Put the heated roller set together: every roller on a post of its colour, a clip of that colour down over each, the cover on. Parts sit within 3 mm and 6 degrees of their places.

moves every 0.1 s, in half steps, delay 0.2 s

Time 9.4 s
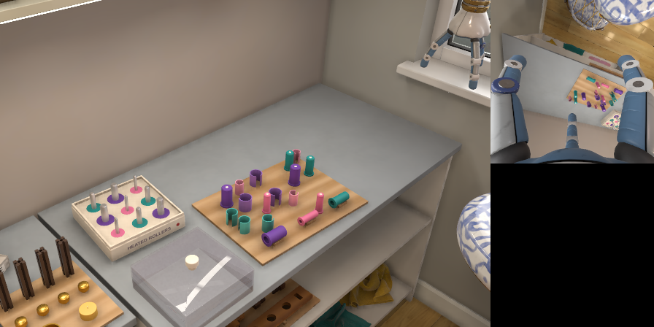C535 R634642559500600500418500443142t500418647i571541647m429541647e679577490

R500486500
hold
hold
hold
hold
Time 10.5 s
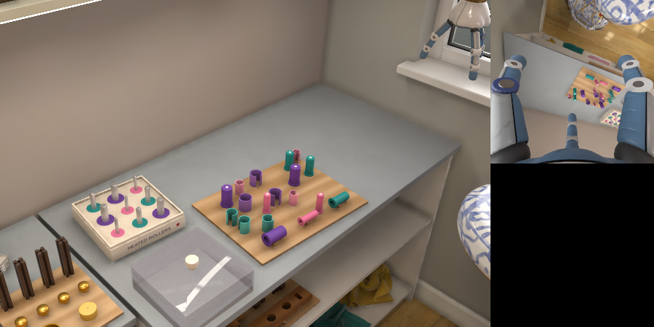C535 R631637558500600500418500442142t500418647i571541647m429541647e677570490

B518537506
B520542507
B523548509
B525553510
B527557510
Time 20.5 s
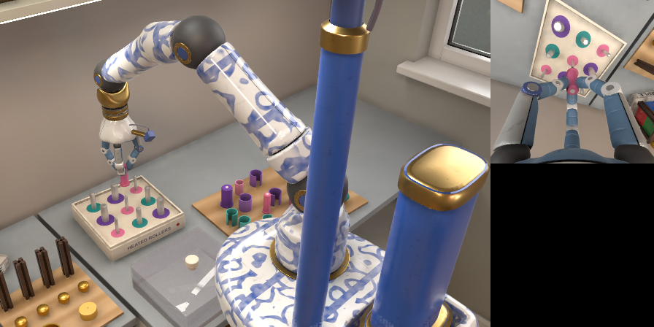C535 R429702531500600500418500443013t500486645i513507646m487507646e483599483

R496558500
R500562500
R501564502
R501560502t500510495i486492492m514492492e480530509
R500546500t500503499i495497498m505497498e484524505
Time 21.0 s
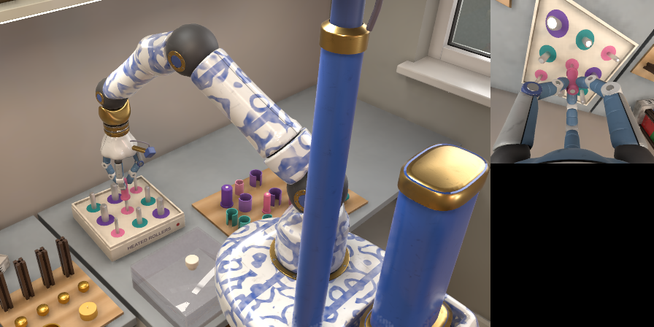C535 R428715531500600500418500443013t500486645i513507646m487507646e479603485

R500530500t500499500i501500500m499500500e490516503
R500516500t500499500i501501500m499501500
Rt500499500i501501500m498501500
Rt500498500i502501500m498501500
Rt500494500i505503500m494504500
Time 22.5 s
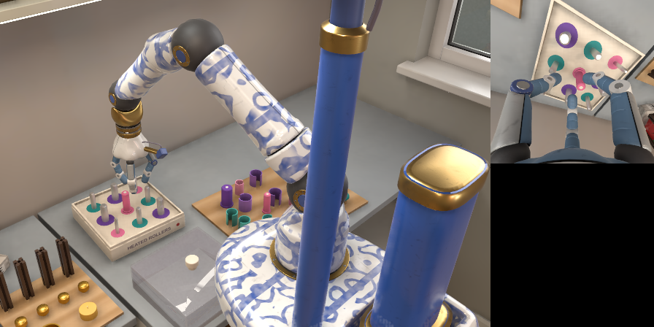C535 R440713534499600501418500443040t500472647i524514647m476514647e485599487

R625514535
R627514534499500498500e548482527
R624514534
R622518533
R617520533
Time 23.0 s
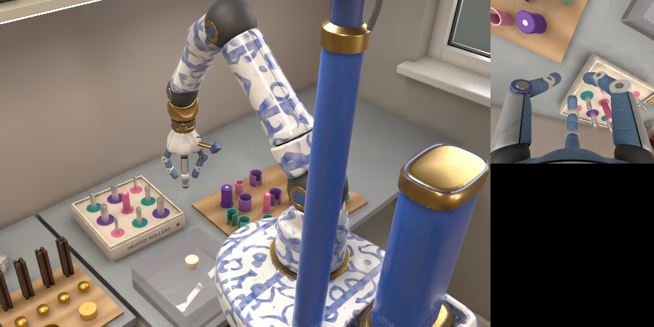C535 R473717543499600500418499442041t500471647i525514647m475515647e499593495

R591522525
R561524517
R533518508
hold
hold
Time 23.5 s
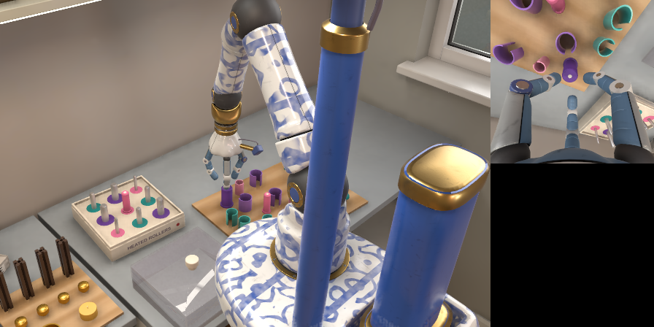C535 R494722549499600500418499442041t500471647i525514647m475515647e508593502

hold
R498520501
R497542502501500497500t500504500i496498500m503498500
R497544502t500506500i494497500m505497500
R497532499
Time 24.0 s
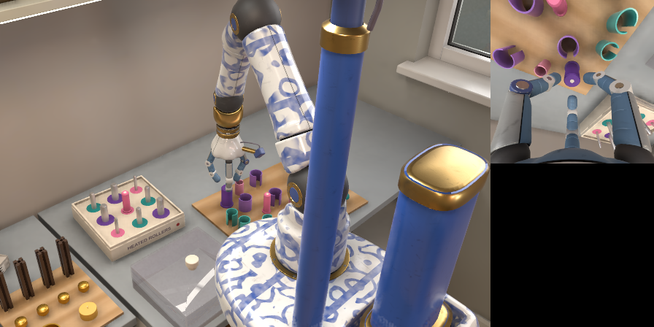C535 R494725549500600500418500442041t500471647i525514647m475515647e508594503

R499516498t500506500i495497500m505497500
Rm505497500
R500500500t500506498i493496497m506496497
Rt500509495i487492493m511493494
R500496500t500508496i489493494m509494495
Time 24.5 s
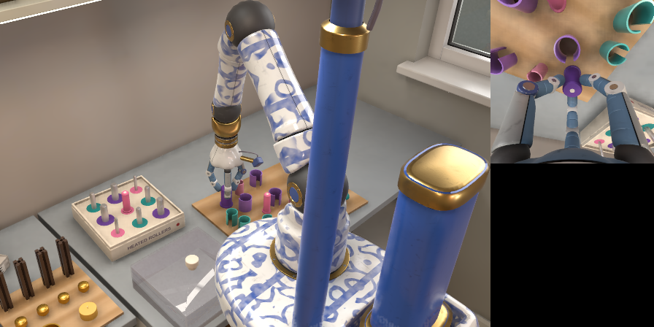C535 R494731549501600500418501442027t500479647i519511647m481511647e506599507

R499476498t500507497i491495495m508496496
R495454496499500503500t500510496i487493494m511494495
R477434485i486492493m512493494e502462457
R454424476
R426428465t500511495i485491492m514492493
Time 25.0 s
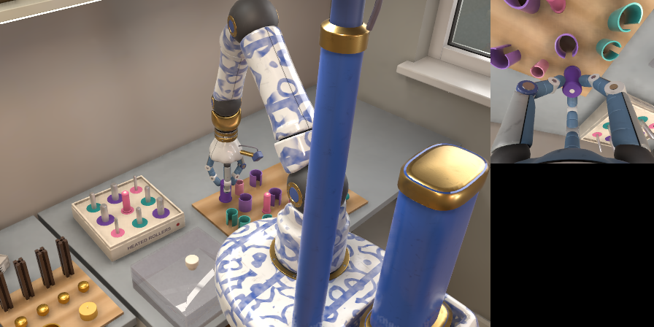C535 R493725549500600500418500442025t500480646i517510646m482511646e507596504

R406440455t500513494i483490491m516491492
R399454450t500515493i482489489m518490490
R395462448i481489489m519490490
R397468452t500513494i484490491m516492492
R405476454t500510496i487492494m513493494
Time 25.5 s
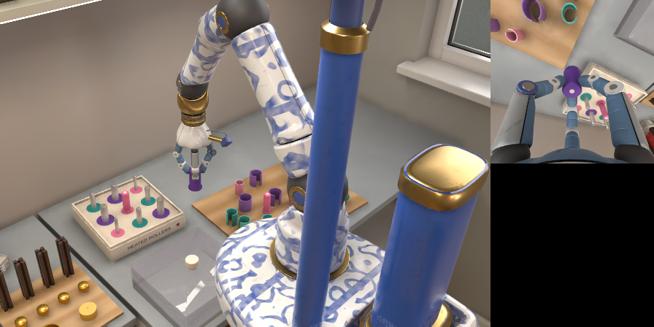C535 R470709538500600500418500442024t500480646i517510646m482510646e502588489

R429490465e468508477
R455502478i487492493
R476504491i486492493m512493494
hold
R500500500
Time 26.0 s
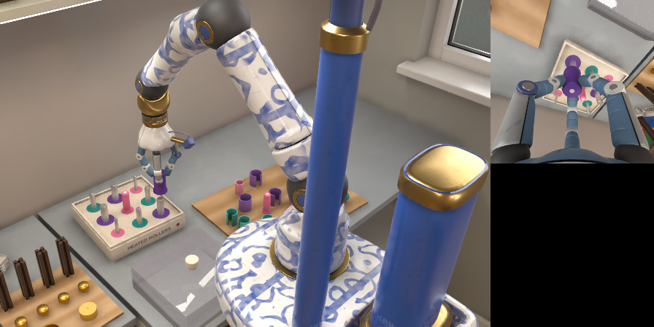C535 R451705529500600500418500442024t500480646i517510646m482511646e494589482

hold
R500504500
R500524500501500497500
R500548500500500496500
R500564500500500496500
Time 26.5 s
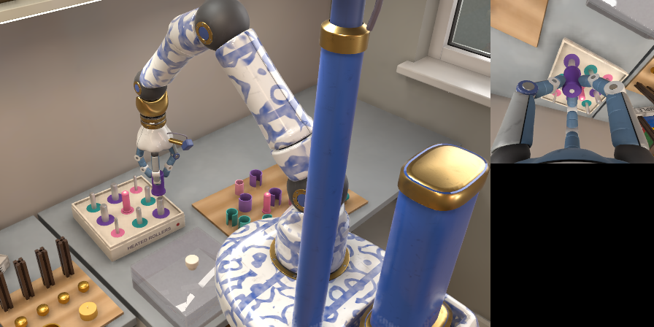C535 R451707528500600500418500442024t500480646i517510646m482510646e492590482

R501570502t500508497i490494495m509495496
R501558502t500503499i496498499m503498499
R500540500t500499500i501500500m499500500
R500518500t500499500i501501500m499501500
Rt500498500i502501500m499501500
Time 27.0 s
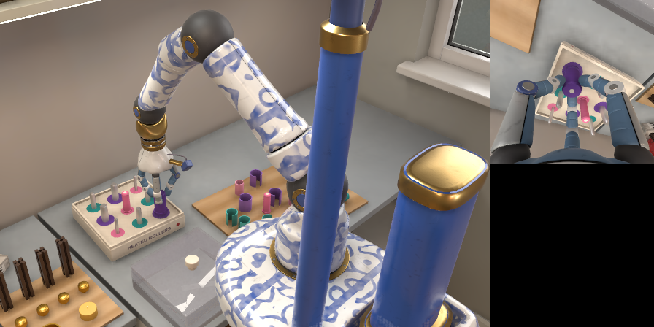C535 R451722529503600500418502442026t500479646i518510647m481511646e486597487

Rt500498500i502501500m498501500
Rt500494500i506503500m495503500
R501500497t500493500i507504500m493504500
Rt500494500m495503500
R500500500
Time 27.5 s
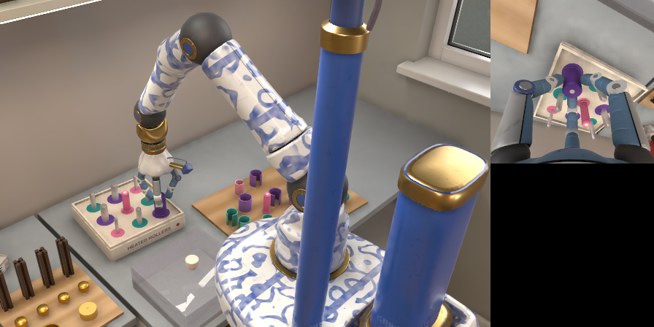C535 R451724529502600500418502442037t500473647i523513647m477514646e485599488

R500496500
R500478500
R502460499t500503500i497499500m502499500
R514456501t500505500i495498500m503498500
R532462507500502500500
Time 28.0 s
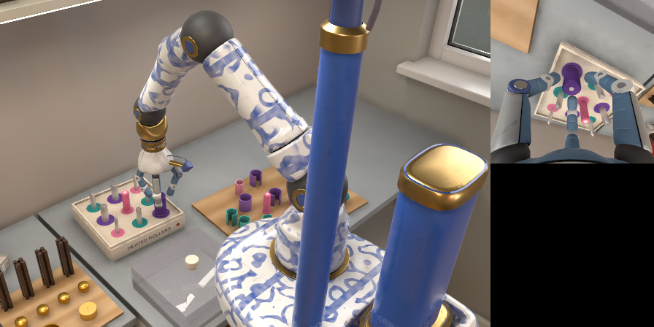C535 R451719528502600500418502442044t500470647i526515647m474515646e487596486

R564474514500508500500t500504500i496497500m503498500
R595488519500512500500t500503500i497498500m503498500
R613500522500516500500t500503499i496498498m503498499
R621508524500518500500t500508497i490494495m509495496e544482516
R624512525500520500500t500501500i499499500m501500500
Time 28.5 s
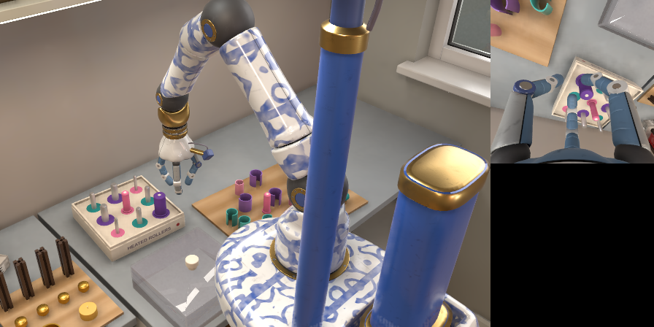C535 R470714532502600500414501449031t500477646i520512647m479512646e498588487

R621514524500520500500t500504498i494497498m505497498
R623514523500520500500t500496502i505503503m497502503
R620514522501520502500m498501502
R617516522501518502500
R608518522500516500500
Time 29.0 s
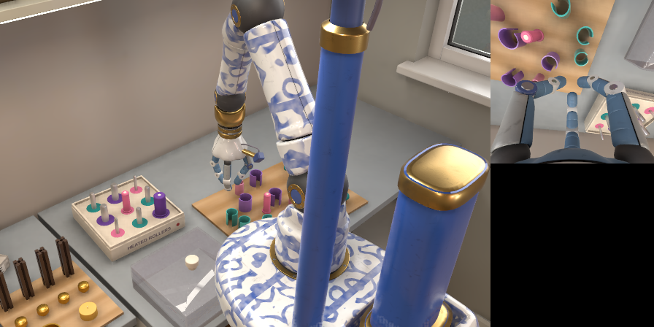C535 R503717539500600500406500466026t500478646i518510646m481511646e512586494

R582522517499510498500
R550522510
R524516505502502499500
hold
hold
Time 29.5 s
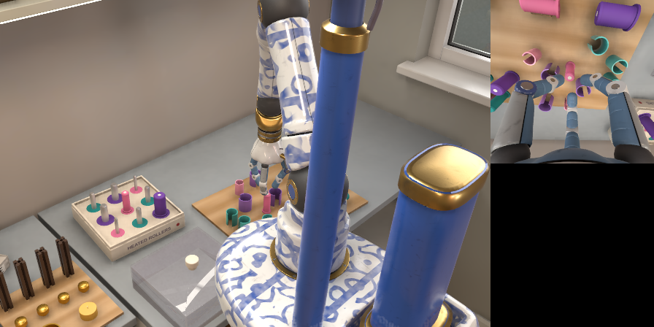C535 R521722542500600500404500473029t500477647i520512647m480511647e521588501

hold
R499520503499500498500
R499540503t500503500i497498500m502499500
R499542503t500505500i495497500m504497500
R500530500t500505500
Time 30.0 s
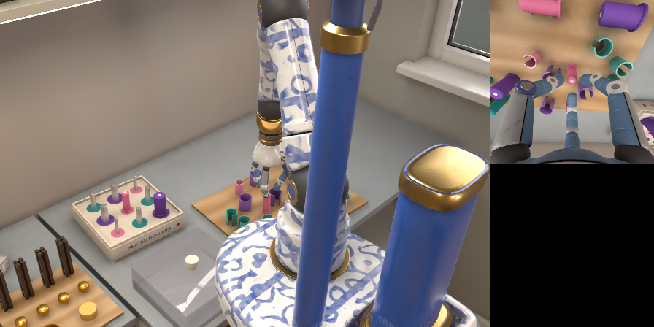C535 R521727543501600500404501474029t500478647i520511647m481511647e520591505

R499516498t500505500i495497500m504497500
Rt500503500i498499500m503499500
R500500500t500505498i494496497m506497497
Rt500510495i487492493m513493493
R500496500t500511494i485491491m514492492
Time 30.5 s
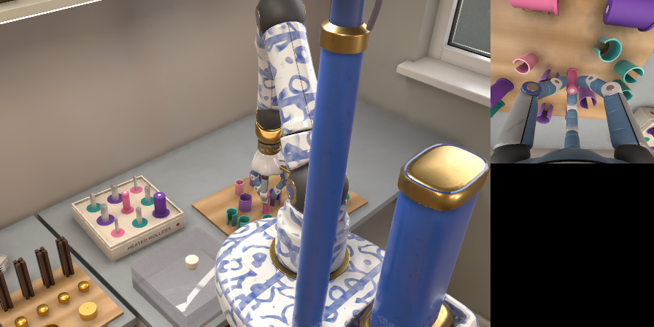C535 R521731543501600500404501474018t500484647i514509647m485508647e520594508

R498478501
R493456500499500503500t500510495i485492492m513492493
R469438502t500510495e482466453
R443432506t500511495i485492491m513491492e466470446
R413438510t500512494i483491490m515490491
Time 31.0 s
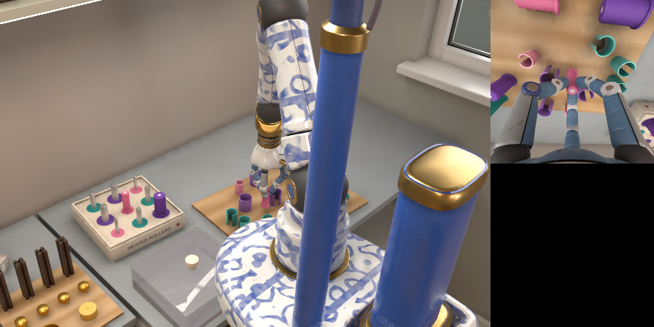C535 R519723543499600500403499474013t500485646i513507646m487508646e519589502

R396448513t500514493i481490488m517489489
R384460515
R377470517
R375476516500500500500
R376480515
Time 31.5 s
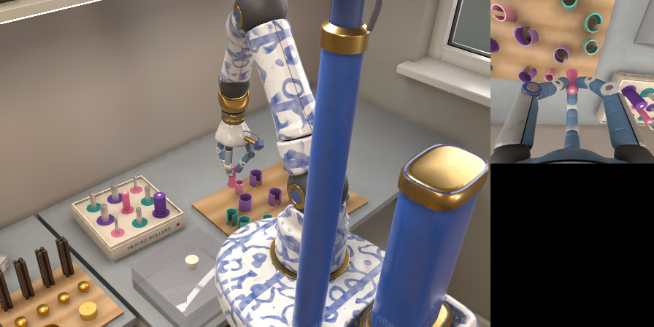C535 R491710546500600500404500474013t500486646i513507646m487507645e507587492

R375482516
R375484516
R375484516
R374484514e439548503
R376486515
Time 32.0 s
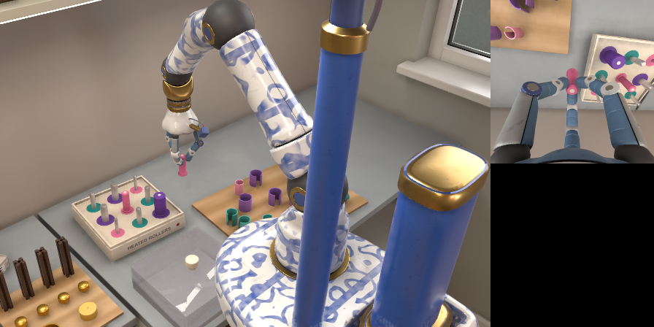C535 R457705550501600499404500473013t500486646i513507646m487507645e493596492

R387490513
R417500512
R445510509
R473508505
hold
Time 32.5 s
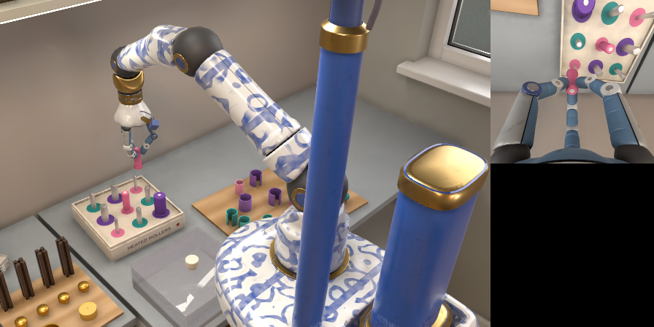C535 R432705553501600499404500473013t500486646i513507646m487507645e480610495

R500500500
hold
R500504500
R501526502499500498500
R501550502500500496500
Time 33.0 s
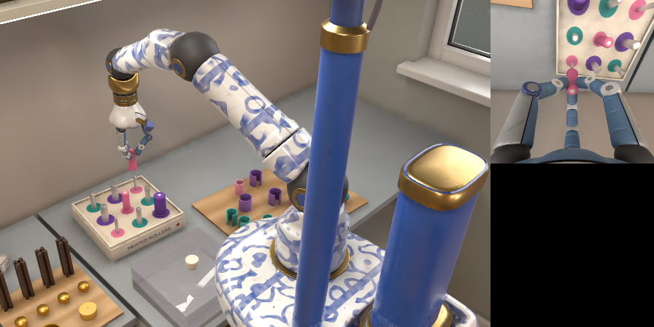C535 R430705553500600500404500473013t500486646i513507646m487507645e480611495

R501568502
R500574500499500498500t500511495i485493492m513491493
R500562500t500504499i495497498m505497498
R500544500t500499500i501500500m499500500
R500520500t500499500i501501500m499501500
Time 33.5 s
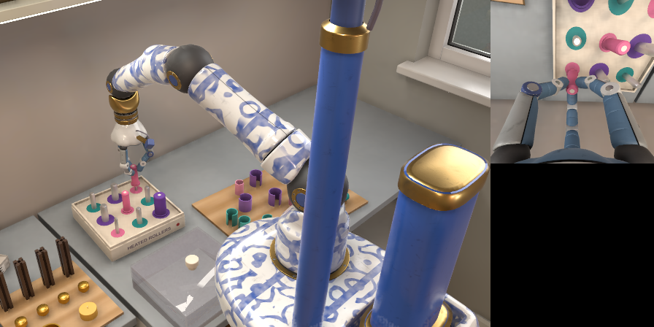C535 R431722553502600498404502473014t500485646i513507646m487507646e476620499

Rt500499499i501501499m498501499
Rt500498500i502501500m498501500
R500502500t500494500i505504500m495503500
Rt500492501i507505501m494504501
Ri505504501
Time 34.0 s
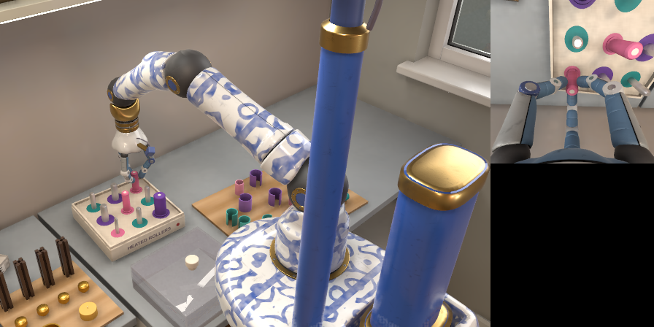C535 R431724553502600499404502473020t500481646i516509646m484509646e476622499

R501496502
R504478500t500499500
R510454501t500498500i502501500m497501500
R536442506t500496500i504502500m495502500
R566444514m496502500
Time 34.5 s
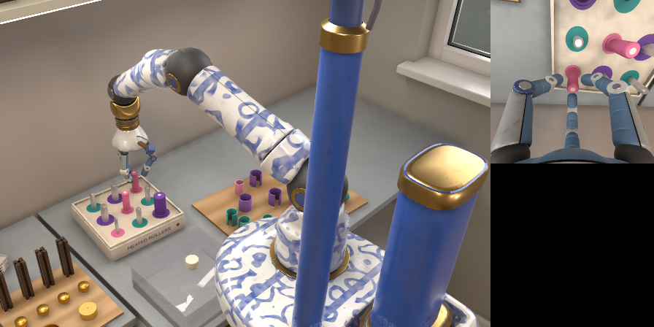C535 R432720553502600499404502473033t500475647i521513647m479512646e477618498

R599458518
R620476522e552442502
R631492525500500500500e555452507
R632502527e558464515
R632510527e556472520
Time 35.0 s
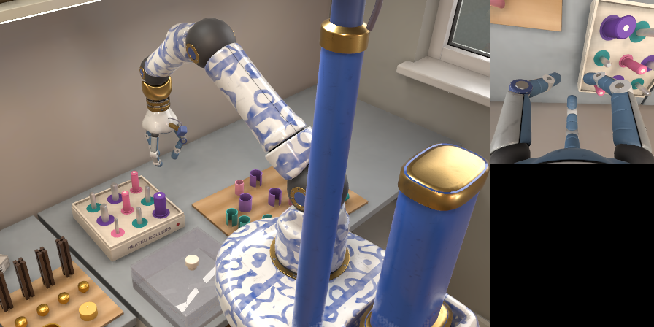C535 R458711559501600499404501473041t500471647i525514647m475514646e490603499

R634512526500500500500e555478523
R633514524
R631514525
R629516526
R630514528
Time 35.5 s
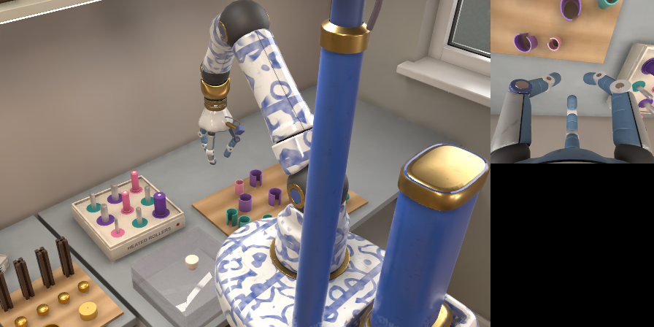C535 R493714566500600500404500473041t500471647i525514647m475514646e506597505

R632514527500502500500
R632514527
R629516526
R622518526
R595522519502500499500e545520525
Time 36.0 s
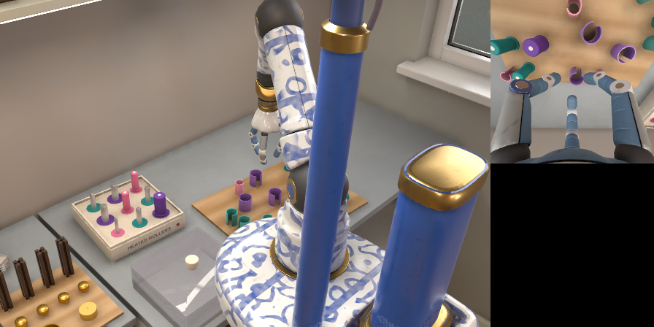C535 R528718573500600499403500474041t500471647i525514647m475514646e524599514

R563524512e527520519
R532516507e513512511
Re505504504
hold
hold
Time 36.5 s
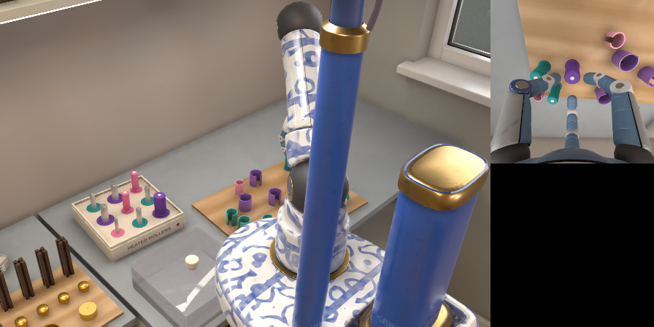C535 R543723576500600500403500474041t500471647i525514647m475514646e531603518

hold
R499522498501498502500
R499544498t500503500i497498500m502499500
R499546498t500505500i495497500m504498500
R497534499t500505500
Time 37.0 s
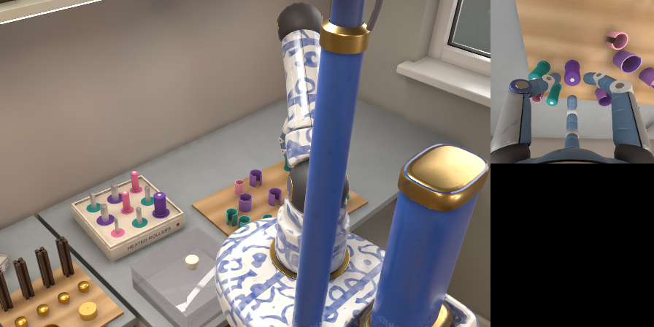C535 R543727576500600500404500473041t500472647i524514647m475514646e532605520

R499518498500500500500t500505500i495497500m504498500
R500504500t500505500i496497500m504498500
Ri497498500m504498500
Rt500502499i497498498m502499499
R500496500t500506497i491495495m507496496
